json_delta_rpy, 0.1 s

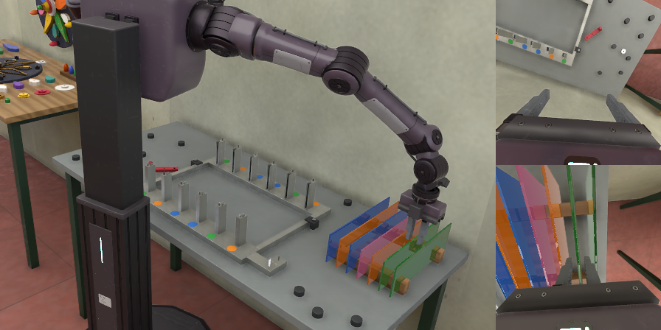R 250 -738 106, 0 0 -100, -25 -97 0, 22. L 545 108 435, 0 0 -100, 0 100 0, 110. Base. Camera -1063 -899 891, 80 42 -44, 48 -87 6

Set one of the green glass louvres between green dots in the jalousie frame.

{"right": {"position": {"x": 0.0, "y": -0.2, "z": -6.4}}}
